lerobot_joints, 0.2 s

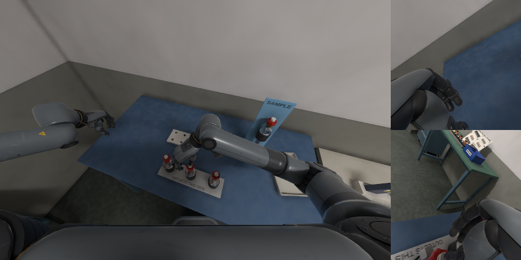R joints 32 36 -53 126 71 -76 -33, 353 43 163, -1 0 -100, -34 94 0, 25, tips 17 25 124, 25 66 124, 6 67 125, -13 40 66. L joints 84 111 -117 127 46 -27 60, 499 401 223, 0 0 -100, -100 1 0, 27, tips 17 -25 124, 25 -68 124, 6 -69 124, -13 -40 67. Torso joints 798. Base. Head 0 52. Camera 125 0 696, 62 0 -79, 0 -100 0
{"right_j1.pos": 32.3, "right_j2.pos": 36.3, "right_j3.pos": -53.0, "right_j4.pos": 125.8, "right_j5.pos": 70.7, "right_j6.pos": -75.6, "right_j7.pos": -33.2, "right_grip.pos": 26, "right_thumb_x.pos": 16.8, "right_thumb_y.pos": 25.0, "right_thumb_z.pos": 124.1, "right_index_x.pos": 25.3, "right_index_y.pos": 66.0, "right_index_z.pos": 124.3, "right_middle_x.pos": 5.6, "right_middle_y.pos": 66.5, "right_middle_z.pos": 124.5, "right_ring_x.pos": -13.1, "right_ring_y.pos": 40.3, "right_ring_z.pos": 66.4, "left_j1.pos": 84.4, "left_j2.pos": 111.3, "left_j3.pos": -116.6, "left_j4.pos": 127.4, "left_j5.pos": 46.3, "left_j6.pos": -27.4, "left_j7.pos": 59.9, "left_grip.pos": 28, "left_thumb_x.pos": 16.7, "left_thumb_y.pos": -25.2, "left_thumb_z.pos": 123.6, "left_index_x.pos": 25.5, "left_index_y.pos": -68.3, "left_index_z.pos": 124.4, "left_middle_x.pos": 5.6, "left_middle_y.pos": -68.8, "left_middle_z.pos": 124.2, "left_ring_x.pos": -13.1, "left_ring_y.pos": -40.3, "left_ring_z.pos": 66.8, "t1.pos": 798.4, "forward.pos": 0.0, "left.pos": 0.0, "turn_left.pos": 0.0, "pan.pos": 0.0, "tilt.pos": 51.9}

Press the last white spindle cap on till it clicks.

{"right_j1.pos": 32.0, "right_j2.pos": 36.2, "right_j3.pos": -53.3, "right_j4.pos": 125.1, "right_j5.pos": 70.4, "right_j6.pos": -75.1, "right_j7.pos": -33.9, "right_grip.pos": 24, "right_thumb_x.pos": 16.8, "right_thumb_y.pos": 26.1, "right_thumb_z.pos": 123.7, "right_index_x.pos": 25.1, "right_index_y.pos": 66.1, "right_index_z.pos": 124.3, "right_middle_x.pos": 5.6, "right_middle_y.pos": 66.6, "right_middle_z.pos": 124.5, "right_ring_x.pos": -13.3, "right_ring_y.pos": 40.3, "right_ring_z.pos": 65.6, "left_j1.pos": 84.4, "left_j2.pos": 111.1, "left_j3.pos": -116.6, "left_j4.pos": 127.2, "left_j5.pos": 46.3, "left_j6.pos": -27.3, "left_j7.pos": 60.0, "left_grip.pos": 28, "left_thumb_x.pos": 16.7, "left_thumb_y.pos": -25.4, "left_thumb_z.pos": 123.6, "left_index_x.pos": 26.0, "left_index_y.pos": -68.5, "left_index_z.pos": 124.4, "left_middle_x.pos": 5.6, "left_middle_y.pos": -68.4, "left_middle_z.pos": 124.2, "left_ring_x.pos": -13.3, "left_ring_y.pos": -40.4, "left_ring_z.pos": 66.7, "t1.pos": 798.6, "forward.pos": 0.0, "left.pos": 0.0, "turn_left.pos": 0.0, "pan.pos": 0.0, "tilt.pos": 51.9}
